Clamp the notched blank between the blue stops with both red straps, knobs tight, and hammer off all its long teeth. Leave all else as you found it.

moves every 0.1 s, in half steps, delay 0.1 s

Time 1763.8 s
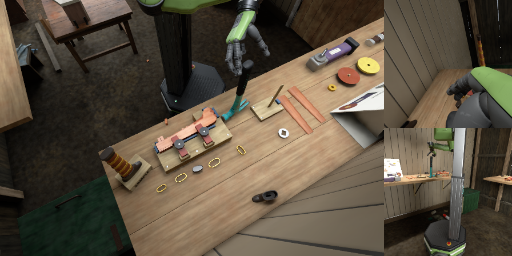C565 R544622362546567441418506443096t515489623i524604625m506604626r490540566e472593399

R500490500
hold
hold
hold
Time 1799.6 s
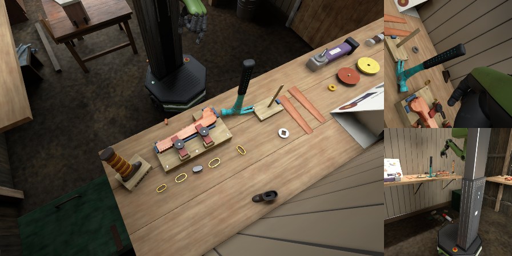C565 R495635396478593471571495430041t515508625i515584626m506543574r490540566e438626465

R443610510512532483500t500499500i500499500m500500501r500500501
R438608514512530483500t500503500i500497500m500500499r500500499
R434604519512530485500t500501500i500502500m500500501r500500501
R431602525512528485500
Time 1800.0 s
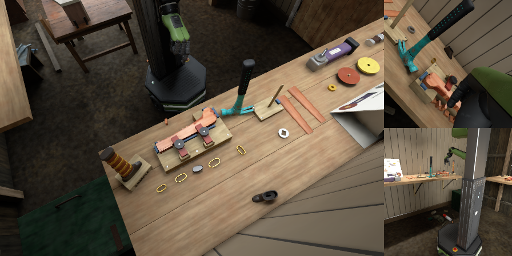C565 R483658399485597484553495416037t515510625i515581626m506543573r490540565e421626473

R427596531512528485500r500500501
R420590532512528485500
R422580534510526485500
R426570535509524487500
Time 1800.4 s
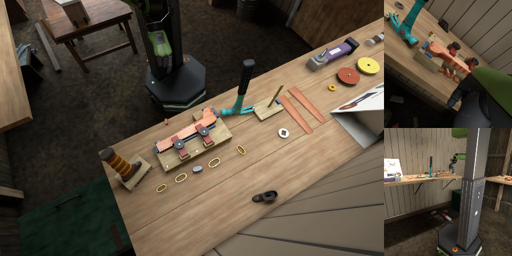C565 R469675406492599493537497407039t515510625i515584626m506543574r490540566e410622479

R434558534509520489500
R445544529507516491500
R466524517505510494500
hold
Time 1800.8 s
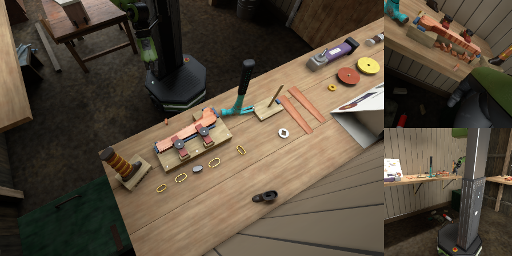C565 R456687413500600500524500403039t515510625i515584626m506543574r490540566e398617484

hold
hold
R502500500
hold
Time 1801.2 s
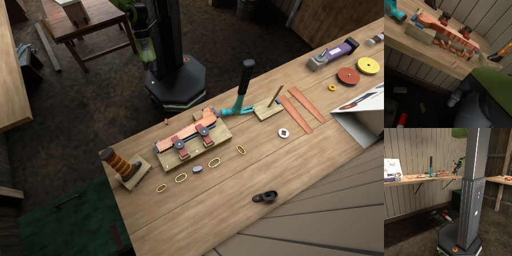C565 R456687413500600500524500403039t515510625i515584626m506543574r490540566e398617484

R500504500
R500510500e500510500
R500516500e498518500
R500522500e498524500
R500528500e498530500
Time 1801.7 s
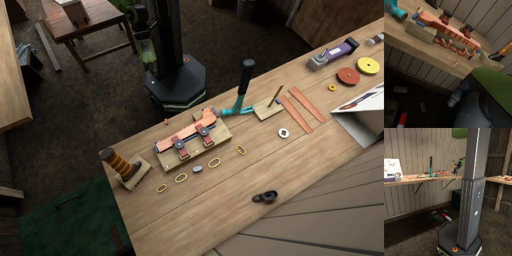C565 R456690413500600500524500403039t515510625i515584626m506543574r490540566e398620484

R500536500e500536500
R500542500e500540500
R502546500e502544502
R502552500e504548502
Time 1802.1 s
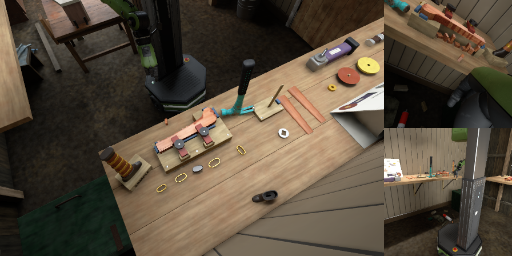C565 R456698413500600500524500403039t515510625i515584626m506543574r490540566e398628484

R500552500e504548502
R500546500e500544500
R500544500e500544500
R500542500e500544500
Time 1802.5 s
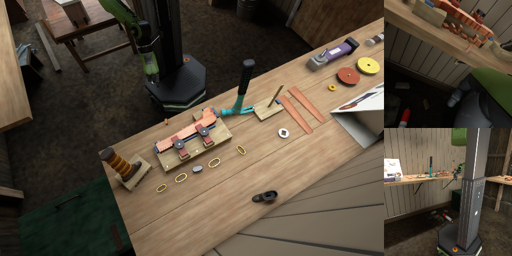C565 R456708412500600500524500403039t515510625i515584626m506543574r490540566e399638485

R502542502e500544500
R502542502e500544500
R500546500e500544500
R500546500e500544500
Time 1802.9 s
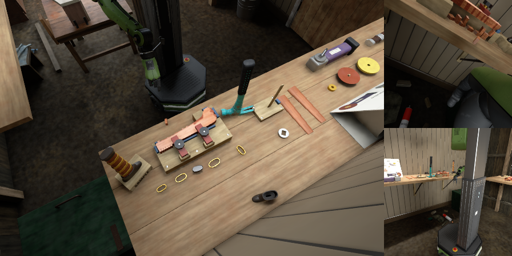C565 R456717413500600500524500403039t515510625i515584626m506543574r490540566e399647485

R500546500e500544500
R500544500e500544500
R500544500e500544500
R500542500e500544500
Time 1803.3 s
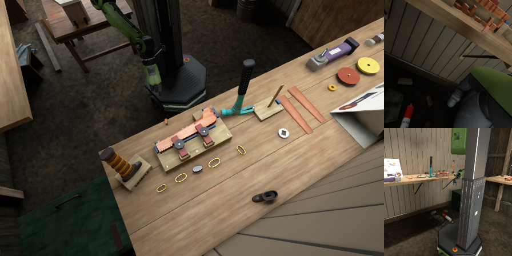C565 R456726412500600500524500403039t515510625i515584626m506543574r490540566e399654485

R500542500e498542500
R500544502e500542500
R502544502e500544500
R502546500e500546500
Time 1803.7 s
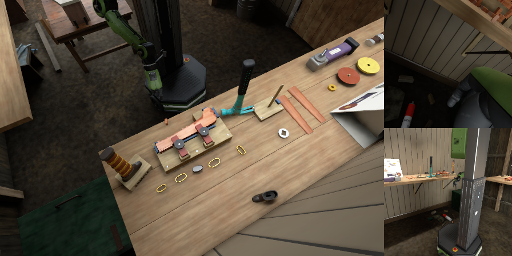C565 R456735412500600500524500403039t515510625i515584626m506543574r490540566e399663485

R500546500e500546500
R500544500e500544500
R500542500e498542500
R500544500e500544500
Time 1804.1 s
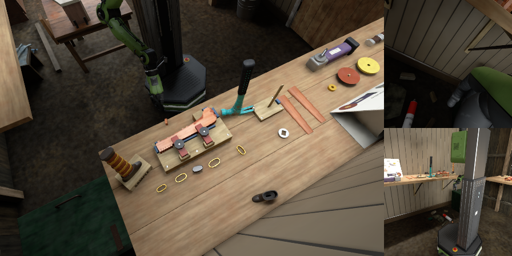C565 R456745413500600500524500403039t515510625i515584626m506543574r490540566e399673485

R500546500e500544500
R500544500e500544500
R502542500e500544500
R500542500e500544500
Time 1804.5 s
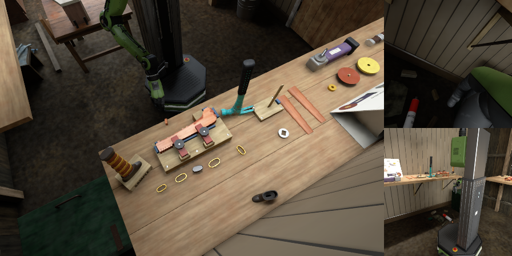C565 R456755412500600500524500403039t515510625i515584626m506543574r490540566e399685485

R500544500e500544500
R500544500e500544500
R500544502e500544500
R500544502e500544500
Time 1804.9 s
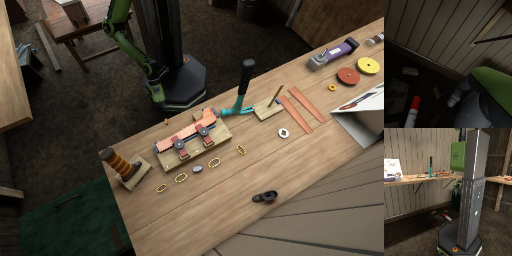C565 R456763412500600500524500403039t515510625i515584626m506543574r490540566e399692485

R500544500e500544500
R500544500e500544500
R502546500e502544500
R502544500e500544500
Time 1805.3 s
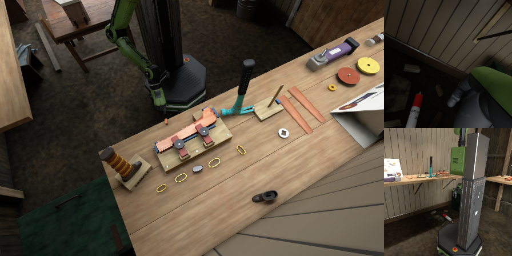C565 R456774413500600500524500403039t515510625i515584626m506543574r490540566e399703485

R500542500e500544500
R500540500e498542500
R500536500e496540500
R500530500e494536497
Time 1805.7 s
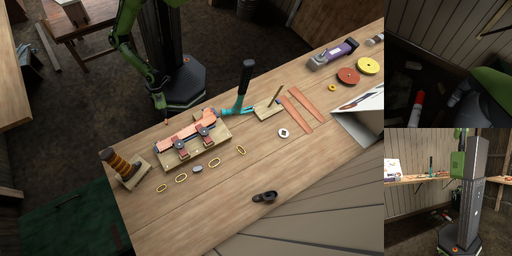C565 R456782413500600500524500403039t515510625i515584626m506543574r490540566e398712484

R500522500e496528500
R500516500e498518500
R500510500e500508500
hold
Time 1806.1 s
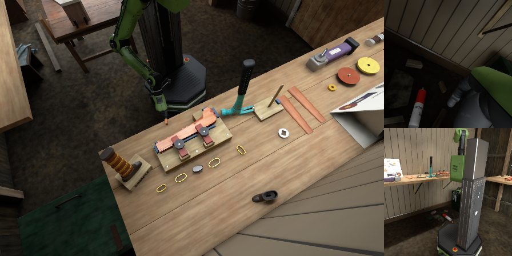C565 R456786412500600500524500403039t515510625i515584626m506543574r490540566e398716484

hold
hold
R500502500
R500506500e500506500
R500512500e498514500
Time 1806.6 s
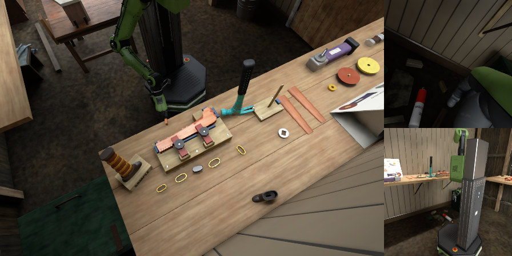C565 R456787413500600500524500403039t515510625i515584626m506543574r490540566e398717484

R500520500e498522500
R500528500e498528500
R500534500e500534500
R500540500e500538500
